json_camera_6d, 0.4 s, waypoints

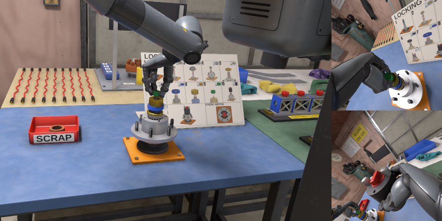R 364 -197 1030, -97 22 -8, -16 -37 92, 77, tips 10 1 123, 28 93 125, 6 95 125, -17 95 121. L -25 -60 975, -8 93 37, 75 30 -59, 18, tips 16 -29 123, 25 -65 125, 6 -62 124, -14 -43 56. Base. Camera 505, 8 -93 -36
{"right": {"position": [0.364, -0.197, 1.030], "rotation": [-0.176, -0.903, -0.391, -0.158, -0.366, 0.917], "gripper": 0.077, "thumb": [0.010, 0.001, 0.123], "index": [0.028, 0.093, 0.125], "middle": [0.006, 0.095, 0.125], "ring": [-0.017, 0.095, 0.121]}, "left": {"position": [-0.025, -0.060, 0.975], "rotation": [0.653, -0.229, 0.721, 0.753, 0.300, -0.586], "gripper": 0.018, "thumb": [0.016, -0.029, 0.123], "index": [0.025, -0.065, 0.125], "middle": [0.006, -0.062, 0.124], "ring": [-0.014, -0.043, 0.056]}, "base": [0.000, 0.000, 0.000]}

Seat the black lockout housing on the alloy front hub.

{"right": {"position": [0.364, -0.198, 1.029], "rotation": [-0.176, -0.903, -0.392, -0.158, -0.367, 0.917], "gripper": 0.062, "thumb": [0.019, 0.043, 0.119], "index": [0.027, 0.070, 0.125], "middle": [0.005, 0.082, 0.124], "ring": [-0.016, 0.089, 0.122]}, "left": {"position": [-0.026, -0.048, 0.978], "rotation": [0.653, -0.230, 0.721, 0.753, 0.300, -0.586], "gripper": 0.002, "thumb": [0.021, -0.062, 0.109], "index": [0.023, -0.044, 0.117], "middle": [0.006, -0.046, 0.117], "ring": [-0.013, -0.042, 0.057]}, "base": [0.000, 0.000, 0.000]}
